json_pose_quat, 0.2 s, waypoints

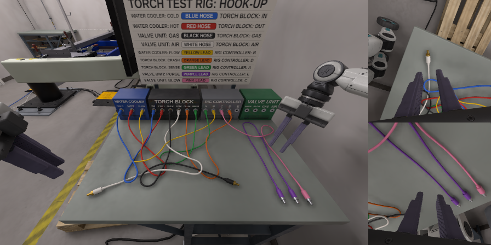R 471 -333 107, -26 31 -91, -75 -66 -1, 27. L 337 329 179, 10 -17 -98, 84 54 0, 27. Base. Head 1 41. Camera 155 1 488, 76 1 -65, 1 -100 0
{"right": {"position": [0.471, -0.333, 0.107], "rotation": [0.091, -0.891, 0.403, 0.190], "gripper": 0.027}, "left": {"position": [0.337, 0.329, 0.179], "rotation": [0.086, 0.478, 0.873, -0.048], "gripper": 0.027}, "base": [0.000, 0.000, 0.000], "head": [0.010, 0.710]}

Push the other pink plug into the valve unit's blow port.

{"right": {"position": [0.420, -0.361, 0.094], "rotation": [0.049, -0.951, 0.223, 0.207]}}
